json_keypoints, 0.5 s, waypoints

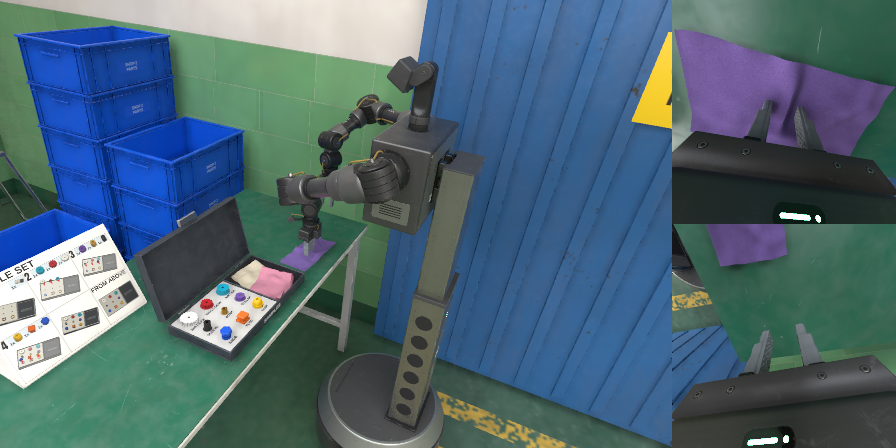R 467 -279 933, 0 0 -100, 100 8 0, 34. L 431 -59 813, 0 0 -100, -4 -100 0, 32. Base. Camera -281 1333 1845, 34 -80 -50, -90 -44 8
{"right": {"points": [466.4, -279.9, 1053.0, 440.2, -281.6, 932.9, 493.7, -277.3, 933.1]}, "left": {"points": [430.6, -59.0, 933.5, 429.8, -85.1, 813.5, 431.7, -33.1, 813.5]}, "base": [0.0, 0.0, 0.000]}

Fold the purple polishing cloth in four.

{"right": {"points": [466.9, -280.0, 1052.8, 440.6, -281.8, 932.7, 494.1, -277.4, 932.9]}, "left": {"points": [430.9, -58.2, 931.5, 430.0, -79.4, 811.6, 431.5, -38.2, 811.4]}}
